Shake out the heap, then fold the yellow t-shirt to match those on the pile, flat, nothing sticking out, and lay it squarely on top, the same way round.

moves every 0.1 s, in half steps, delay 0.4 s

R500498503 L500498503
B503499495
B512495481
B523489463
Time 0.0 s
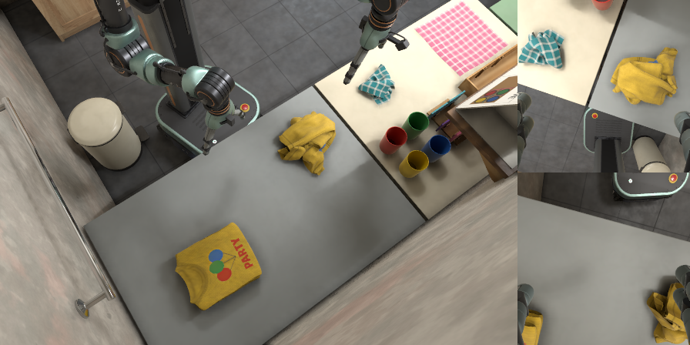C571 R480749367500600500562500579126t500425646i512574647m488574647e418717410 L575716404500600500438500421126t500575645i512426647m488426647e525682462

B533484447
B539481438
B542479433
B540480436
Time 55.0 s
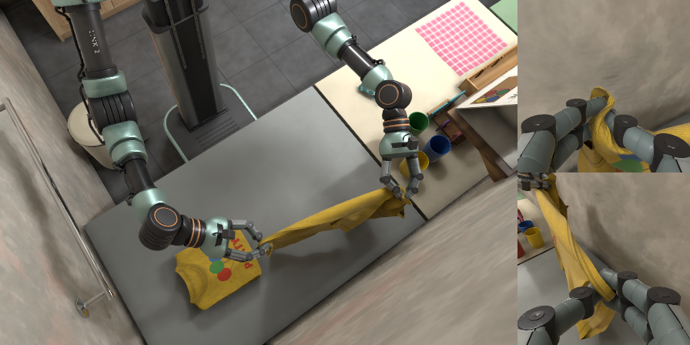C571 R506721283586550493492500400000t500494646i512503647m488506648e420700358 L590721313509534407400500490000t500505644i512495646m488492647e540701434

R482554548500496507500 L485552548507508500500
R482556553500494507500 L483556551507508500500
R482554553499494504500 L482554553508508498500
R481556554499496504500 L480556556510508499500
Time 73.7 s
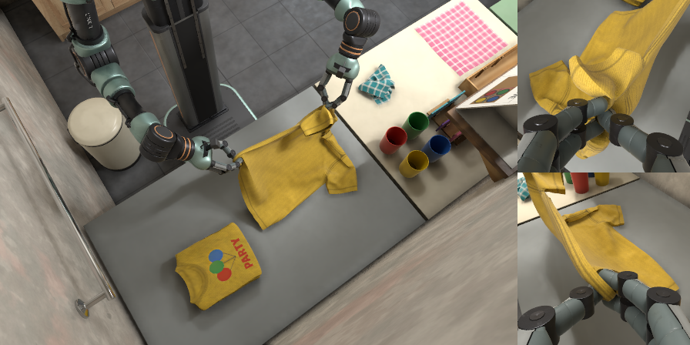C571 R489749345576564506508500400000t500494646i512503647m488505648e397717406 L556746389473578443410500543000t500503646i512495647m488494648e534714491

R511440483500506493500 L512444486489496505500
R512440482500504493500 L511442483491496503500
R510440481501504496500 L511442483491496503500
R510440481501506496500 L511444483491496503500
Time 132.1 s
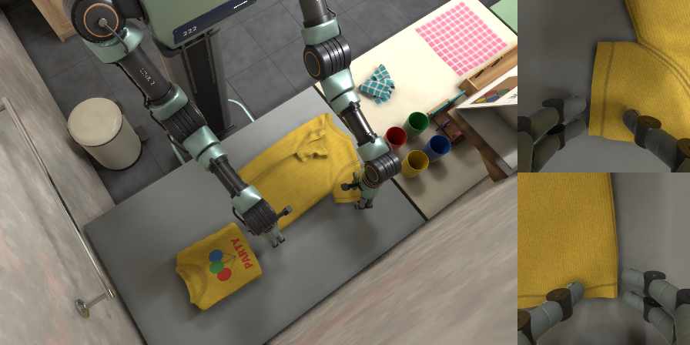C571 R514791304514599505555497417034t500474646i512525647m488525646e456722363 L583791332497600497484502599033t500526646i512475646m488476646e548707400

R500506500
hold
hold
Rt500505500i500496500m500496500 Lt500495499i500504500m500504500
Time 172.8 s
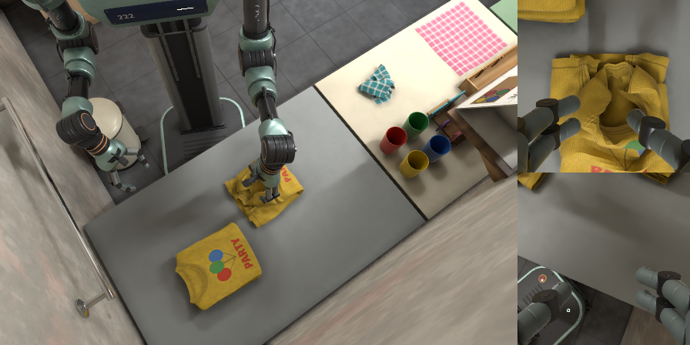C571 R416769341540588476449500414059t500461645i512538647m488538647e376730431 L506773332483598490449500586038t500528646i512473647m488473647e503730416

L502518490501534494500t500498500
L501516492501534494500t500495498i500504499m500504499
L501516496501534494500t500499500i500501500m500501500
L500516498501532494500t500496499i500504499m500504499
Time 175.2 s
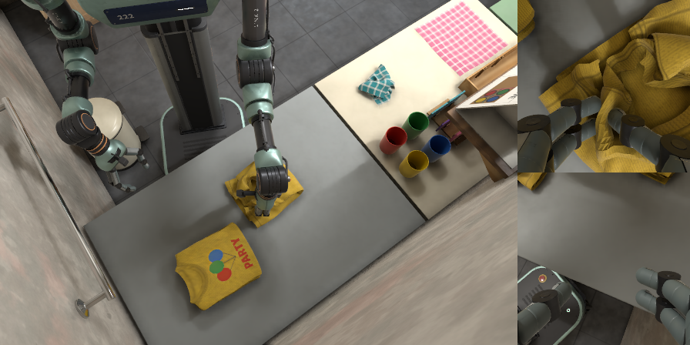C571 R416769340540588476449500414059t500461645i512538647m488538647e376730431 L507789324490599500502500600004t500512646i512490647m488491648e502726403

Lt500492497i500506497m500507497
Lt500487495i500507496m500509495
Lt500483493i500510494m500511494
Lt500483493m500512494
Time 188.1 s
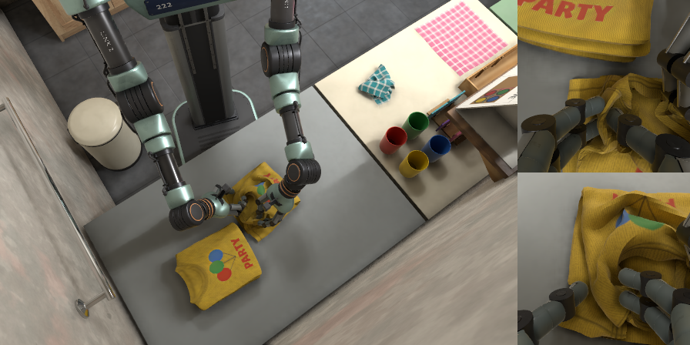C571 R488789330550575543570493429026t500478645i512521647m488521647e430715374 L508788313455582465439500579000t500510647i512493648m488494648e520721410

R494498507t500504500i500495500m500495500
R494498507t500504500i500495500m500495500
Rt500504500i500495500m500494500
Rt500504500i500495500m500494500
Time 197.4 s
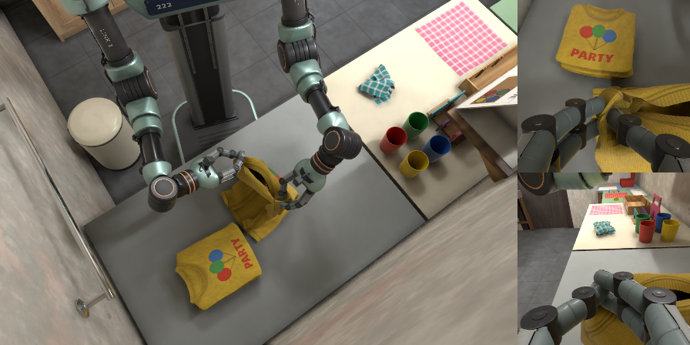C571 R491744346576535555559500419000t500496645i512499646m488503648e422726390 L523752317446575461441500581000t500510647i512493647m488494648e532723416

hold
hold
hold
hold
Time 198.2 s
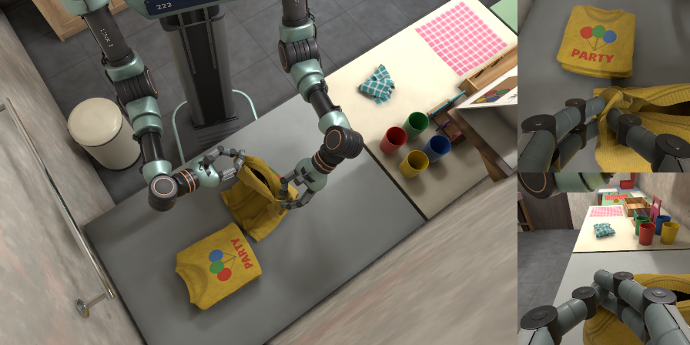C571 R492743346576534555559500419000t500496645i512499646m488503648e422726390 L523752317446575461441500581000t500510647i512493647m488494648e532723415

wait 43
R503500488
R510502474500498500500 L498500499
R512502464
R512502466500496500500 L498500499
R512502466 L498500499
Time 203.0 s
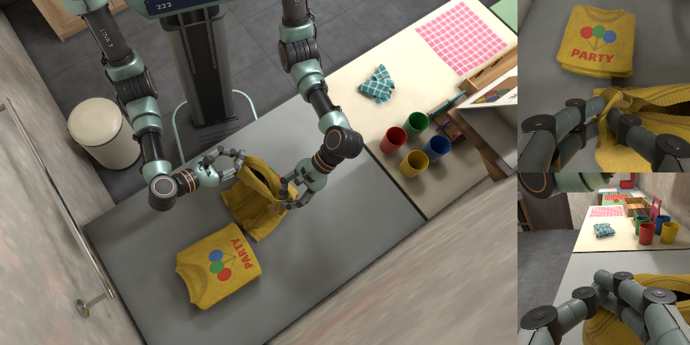C571 R492743346576534555559500419000t500496645i512499646m488503648e422726390 L523752317446575461441500581000t500510647i512493647m488494648e532723415

R511502468499496502500
R512502466 L498500501
R512502466498498499500 L498500501
R512502466498498499500
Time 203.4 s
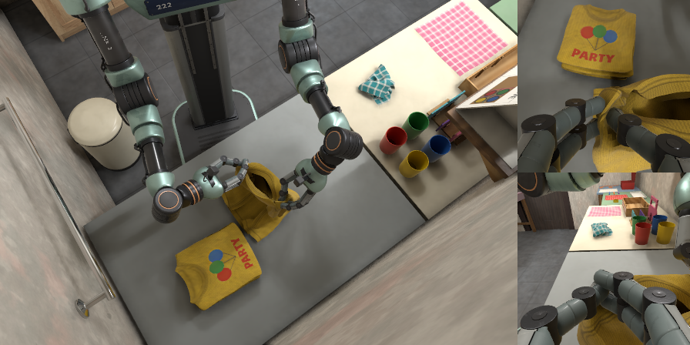C571 R494744339575533557561500421000t500496645i512499646m488503648e424722382 L523752317446575461441500581000t500510647i512493647m488494648e532723415

R512502466500496500500 L498500499
R512502466 L498500499
R511502470500498500500 L498500499
R505500483
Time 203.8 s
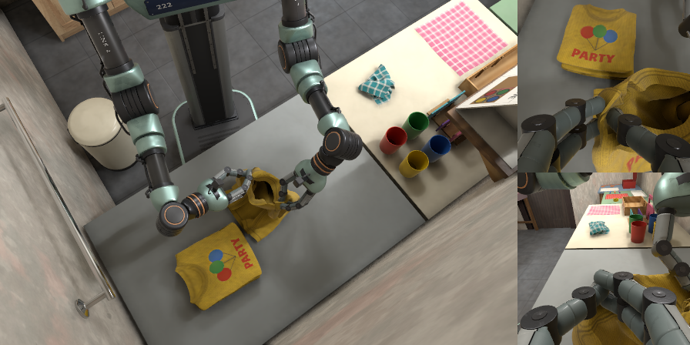C571 R497745332574534559562500422000t500496645i512499646m488503648e427716373 L523753317446575461441500581000t500510647i512493647m488494648e532723415

hold
R499498504498500501500
hold
hold
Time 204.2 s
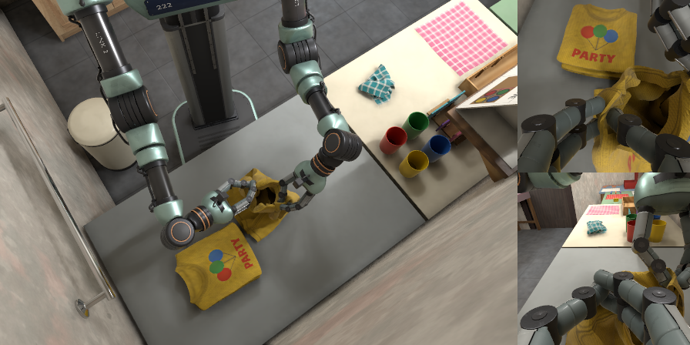C571 R499746325572533561564500423000t500496645i512499646m488503648e430706362 L523753316446575461441500581000t500510647i512493647m488494648e532723415

hold
hold
hold
hold
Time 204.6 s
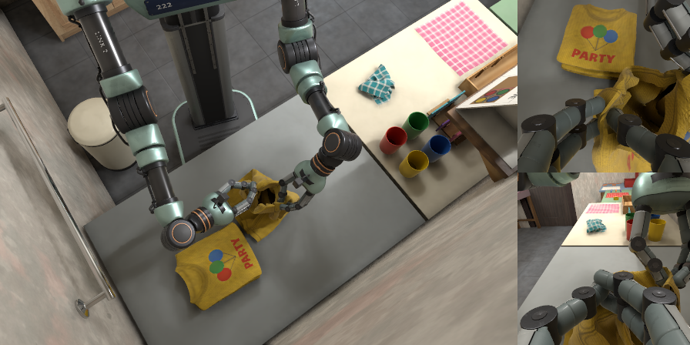C571 R500746324572534560564500423000t500496645i512499646m488503648e430704361 L523753316446575461441500581000t500510647i512493647m488494648e532723415

R498496506
hold
hold
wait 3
R501500496500504500500 L498500499499500502500
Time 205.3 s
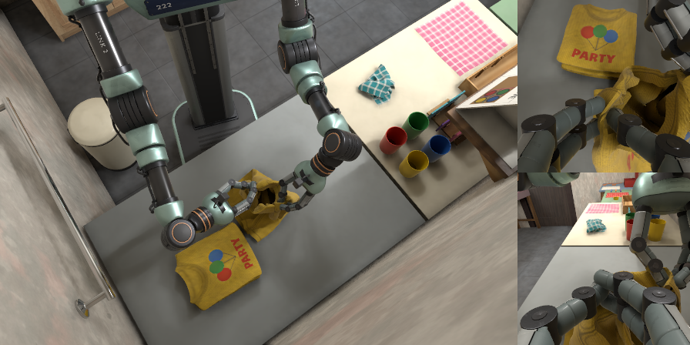C571 R500746324572534560564500423000t500496645i512499646m488503648e430705362 L523753316446575461441500581000t500510647i512493647m488494648e532723415

R505504489498508501500 L497502497
R508506486497510503500 L495502494
R508506488497510503500 L495504494
R505508491497510503500 L495504494498498501500
R504510493497510503500 L495506496
R501512496497510503500 L493508496
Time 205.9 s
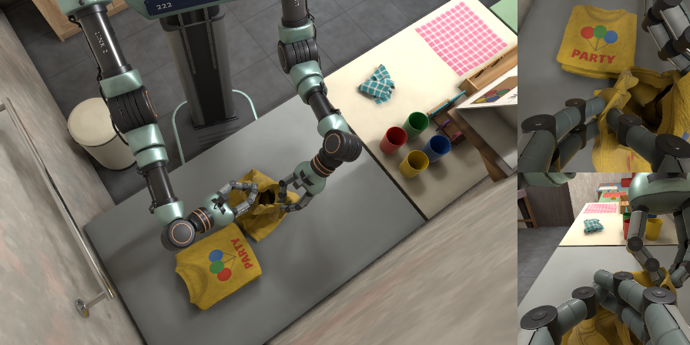C571 R500746323573535558562500422000t500496645i512499646m488503648e430704361 L523754316446574461441500581000t500510647i512493647m488494648e532723414

R499512498499510504500 L493508496
R496514499499508504500 L493508496498498501500
R494514498497504503500 L493510496
R492516500497502503500 L493512496499498502500
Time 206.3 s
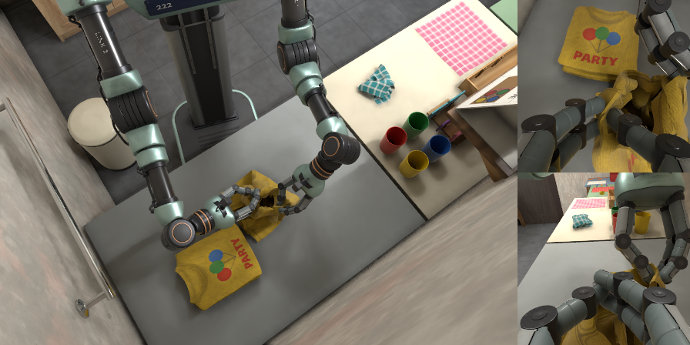C571 R502749320576538553557500418000t500496645i512499646m488503648e430705362 L522755314445573459440500580000t500510647i512493647m488494648e531723414

R490518499497502503500 L493510494498498501500
R488520499497502503500 L491514495497500503500
R486522498496502505500 L491516495
R484522499496502505500 L491516495499498502500
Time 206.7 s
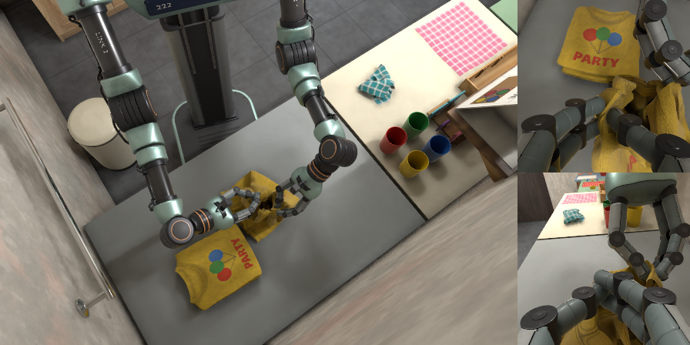C571 R502752319578540548552500415000t500496645i512499646m488503648e429707363 L520757313445573458440500580000t500510647i512493647m488494648e530723414

R483522501497502503500 L489516495498498501500
R480524503497502503500 L489518495497498503500
R479524502499502504500 L489518495
R485514502 L494510498
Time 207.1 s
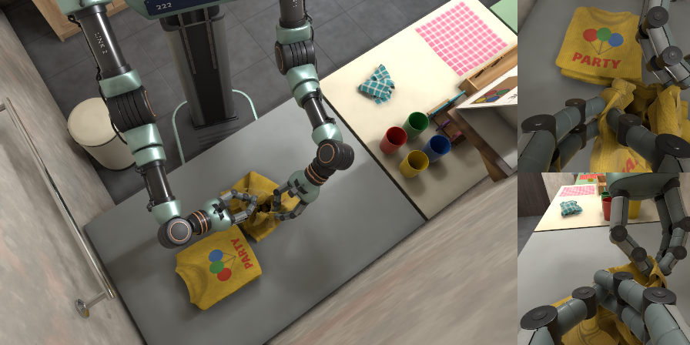C571 R499757318577543546551500414000t500496645i512499646m488503648e428707363 L519760311444571457440500580000t500510647i512493647m488494648e530722413

R493504502499500502500
L499498502
hold
hold
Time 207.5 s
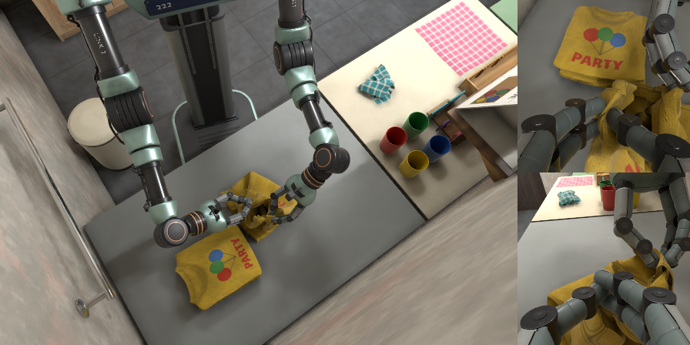C571 R496762318577546544550500413000t500496645i512499646m488503648e426708363 L517764310443570456438500579000t500510647i512493647m488494648e529722413

hold
hold
hold
R503486511501500496500 L502488507500502500500
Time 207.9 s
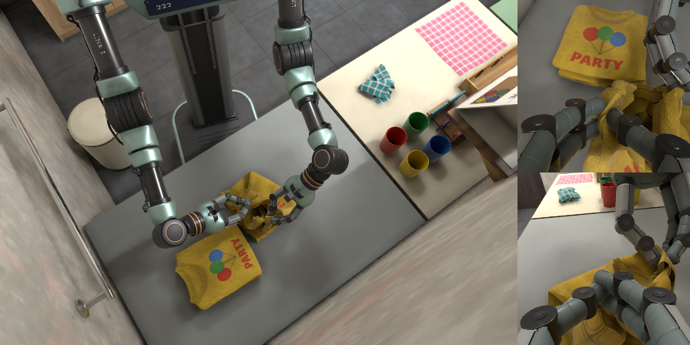C571 R495763318576547544550500413000t500496645i512499646m488503648e426708363 L517765309443570456438500579000t500510647i512493647m488494648e528722413

R507474519502500494500 L503478511501504498500
R508468523504500493500 L502472513501504498500
R508468521504502493500 L502474515502504499500
R508468521504502493500 L502474513502504499500
R510470522504500493500 L503474511501504498500
R510468522504500493500 L501472513501504498500
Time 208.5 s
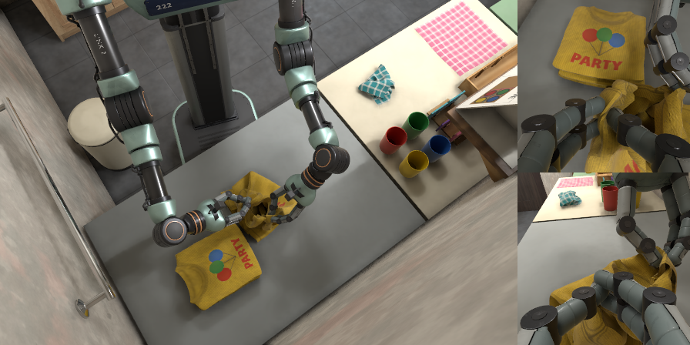C571 R496761319577545545550500413000t500496645i512499646m488503648e426710365 L517763310443570456439500579000t500510647i512493647m488494648e529722413

R508470521504500493500 L501472513501504498500
R508470521505500491500 L501474513501504498500
R508468521505500491500 L502474513502504499500
R508470521504500493500 L502474513502504499500
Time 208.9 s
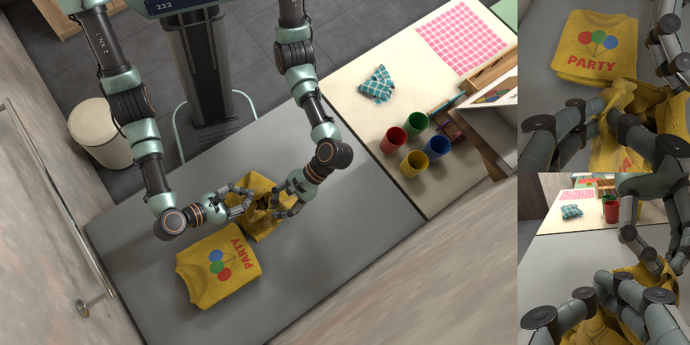C571 R498755323580540545549500413000t500496645i512499646m488503648e426715370 L518758313443571459441500581000t500510647i512493647m488494648e529723413

R508470521504500493500 L503472511501504498500
R508470521504500493500 L502472513501504498500
R508470521504500493500 L502474513501504498500
R511470520504500493500 L502474513502504499500
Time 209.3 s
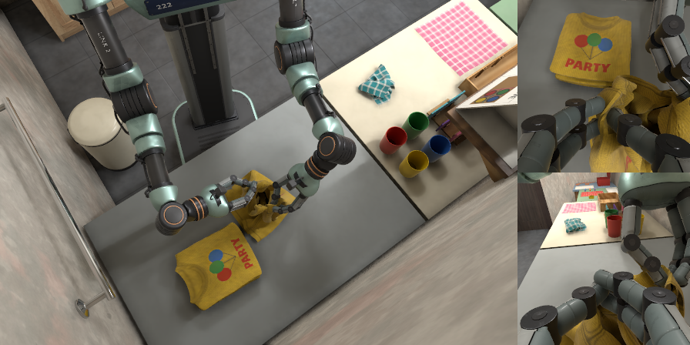C571 R500749327582534546549500413000t500496645i512499646m488503648e426717375 L518753315443572461444500583000t500510647i512493647m488494648e529723414

R509472519504500493500 L501474513
R504482514 L500484508501502498500
R500492506
L499498502
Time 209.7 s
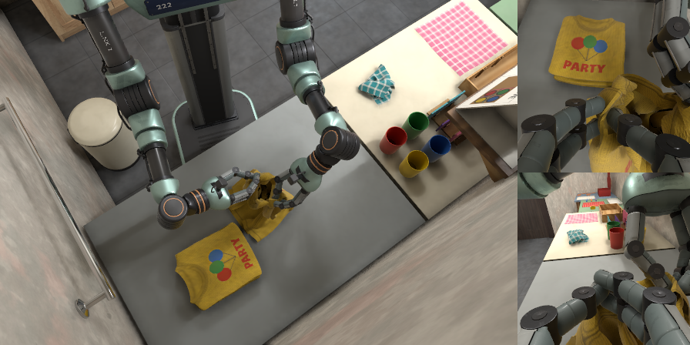C571 R502743331583529547549500413000t500496645i512499646m488503648e426720378 L519748317443573463446500584000t500510647i512493647m488494648e530723414

hold
hold
hold
hold
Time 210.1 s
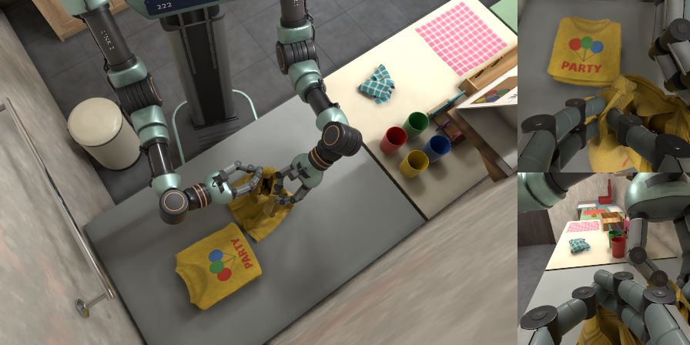C571 R503739333584526547549500413000t500496645i512499646m488503648e427721381 L519745319443574465447500585000t500510647i512493647m488494648e531722413

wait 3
B500500507
B500500523
B500500541
B500500552
B500500553
B500500542
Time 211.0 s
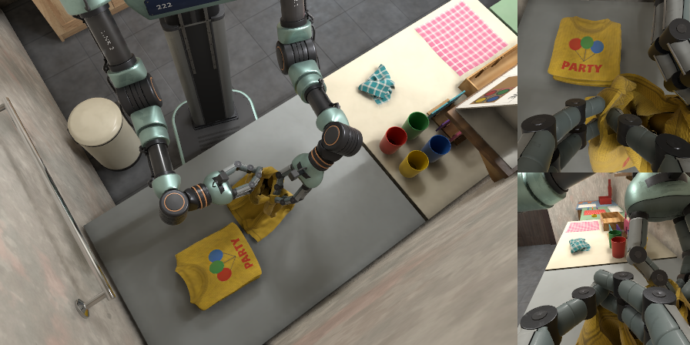C571 R504739333584526548549500413000t500496645i512499646m488503648e427720380 L520745319443574464447500585000t500510647i512493647m488494648e531722414

B500500522
hold
hold
hold
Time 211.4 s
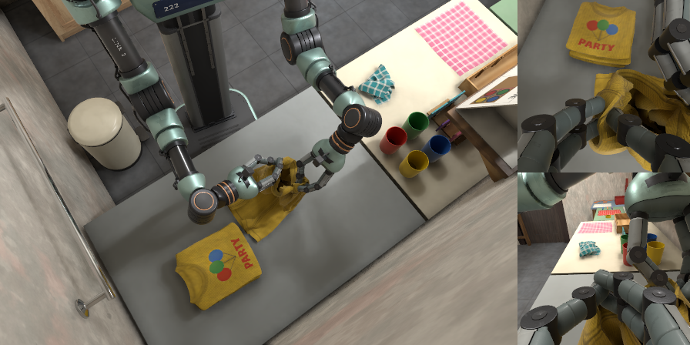C571 R519739340577526558560500420000t500496645i512499646m488503648e437720377 L537745328449574457436500577000t500510647i512493647m488494648e535722424

hold
hold
hold
hold
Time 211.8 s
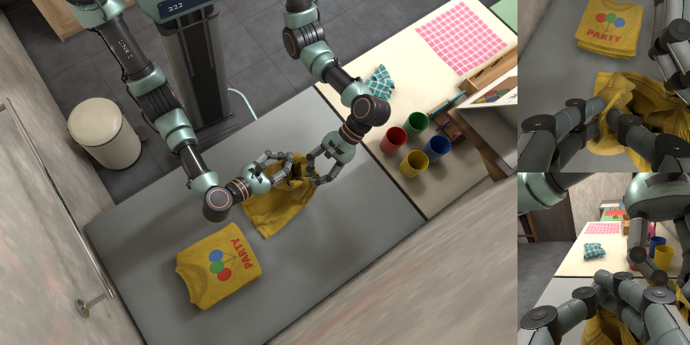C571 R523739343575526561563500423000t500496645i512499646m488503648e440720376 L542745331450574455433500574000t500510647i512493647m488494648e536722427

hold
hold
hold
hold
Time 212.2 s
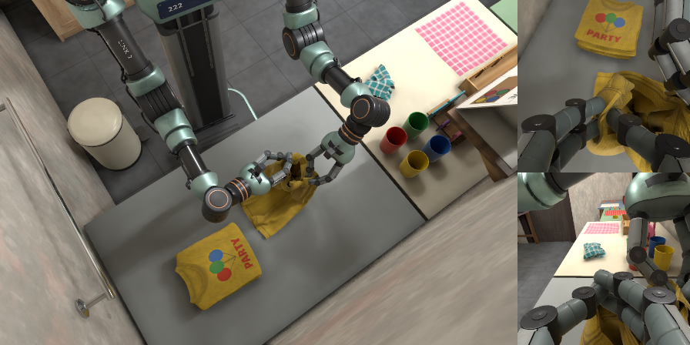C571 R523739343575526561563500423000t500496645i512499646m488503648e440720376 L542745331450574455433500574000t500510647i512493647m488494648e536722427

hold
hold
hold
hold
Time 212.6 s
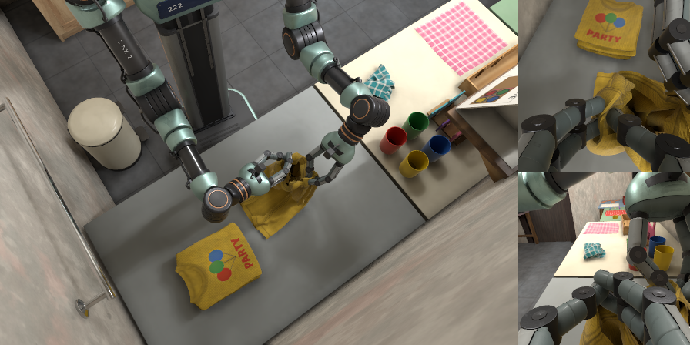C571 R523739343575526561563500423000t500496645i512499646m488503648e440720376 L541745331450574455433500574000t500510647i512493647m488494648e536722427

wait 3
R505504503502500496500 L510502503500502500500
R513510504504500495500 L521506503
R518516504505502494500 L528508502500502500500
R518516504504502493500 L525508503500504500500
R513518506504502493500 L521508503
R508520506504500495500 L514512503500502500500
R505524507504500497500 L508514502499502502500
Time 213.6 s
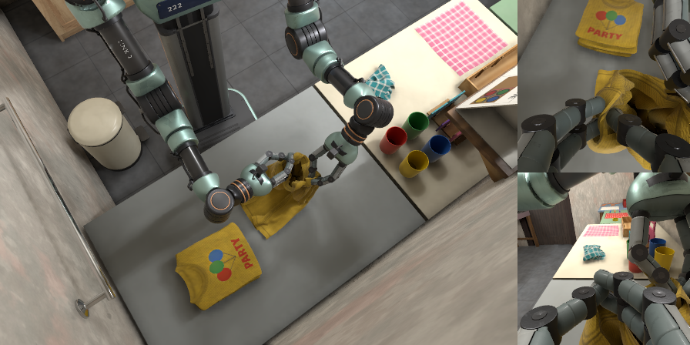C571 R525741343575523562563500423000t500496645i512499646m488502648e441720376 L544746332450574456434500575000t500510647i512493647m488494648e538722427

R506524505 L506514501
R506528505 L504516500497500501500
R505530504 L504516500
R502534505 L504520502497500501500
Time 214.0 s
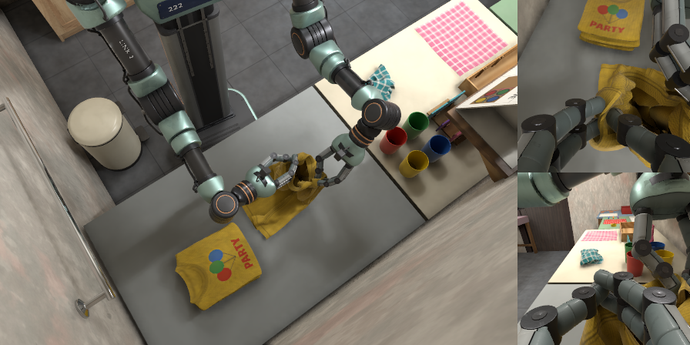C571 R528745344577518562563500422000t500496645i512499646m488502648e442719375 L548749332449574457436500576000t500510647i512493647m488494648e542721427

R502536505 L502520501
R500538504 L501522503499500502500
R498538504 L499522502499500502500
R499524502
